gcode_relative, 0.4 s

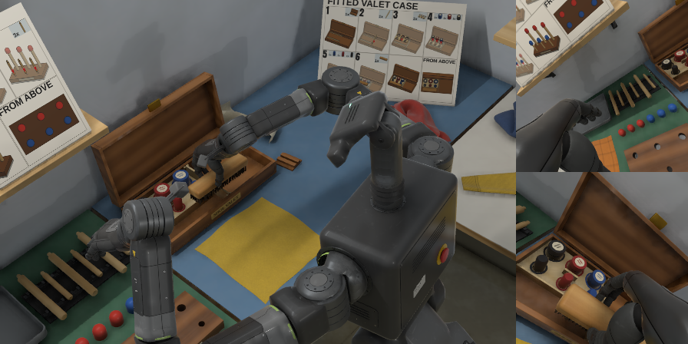R 554 -58 124, 0 0 -100, 99 -14 0, 38, tips 15 20 124, 24 73 126, 6 74 125, -10 43 56, -22 42 51. L 381 388 357, 0 0 -100, -100 0 0, 96, tips 15 12 123, 21 -106 124, 4 -106 125, -13 -107 122, -28 -104 102. Base. Camera -424 986 1496, 45 -57 -69, -81 -58 -5

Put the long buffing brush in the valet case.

T1 G91 G1 X10.3 Y64.3 Z-4.2 A0.0 B0.0 C0.0 S23.8
